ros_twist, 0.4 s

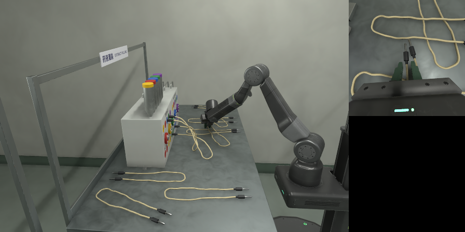R 549 -443 17, 13 -56 -82, -97 -23 1, 22. Base. Camera 547 1106 686, 14 -92 -36, -99 -13 -5

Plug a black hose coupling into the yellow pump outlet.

twist: {linear: {x: 0.012, y: -0.050, z: -0.001}, angular: {x: 0.00, y: 0.00, z: 0.00}}
gripper: {position: 0.022}
cmd_vel: {linear: {x: 0.000, y: 0.000}, angular: {z: 0.000}}
